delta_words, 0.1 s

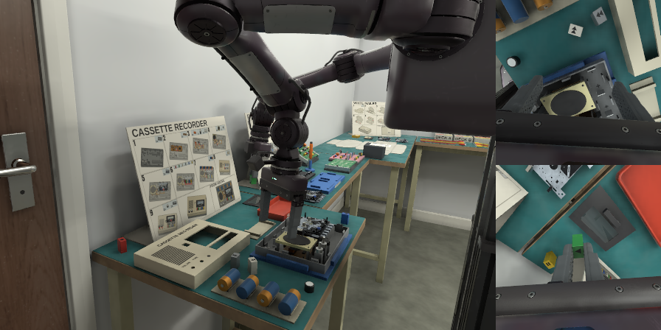R 30 312 1142, -12 99 -5, 40 0 -92, 14. L 76 306 695, -8 100 -5, -54 0 84, 94. Base. Camera 1183, 1 24 97, 100 -3 0

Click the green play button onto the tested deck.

R right 34 up 6 near 26 ccw 5 close 14 L left 31 near 32 tipnear 1 cw 9 tipleft 1 B500500500
